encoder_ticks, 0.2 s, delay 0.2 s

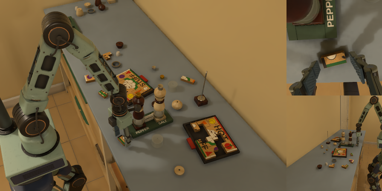R joints -7 23 -16 135 15 23 -35, 361 -39 34, 0 0 -100, 23 -97 0, 68. Torso joints 388. Base. Camera 97 -806 1135, 30 63 -72, 90 -43 0
1963,2305,1870,3588,2222,2314,1655,68,388,0,0,2048

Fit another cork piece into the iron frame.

1968,2314,1876,3588,2227,2308,1651,68,388,0,0,2048
